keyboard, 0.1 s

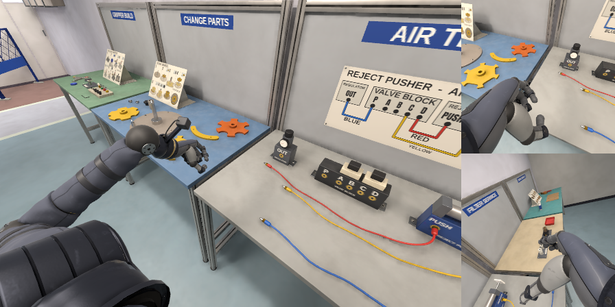R 521 122 -61, 61 57 55, 67 0 -75, 96, tips 15 -12 123, 21 106 124, 4 106 125, -13 107 122, -28 104 102. L -75 408 454, 59 81 -9, -4 -8 -100, 14, tips 17 -26 107, 17 -68 108, 7 -43 74, -10 -40 66, -21 -39 60. Base. Head 37 38. Camera 646, 0 62 78, 100 0 0

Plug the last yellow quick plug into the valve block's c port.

B -3 0 2.6
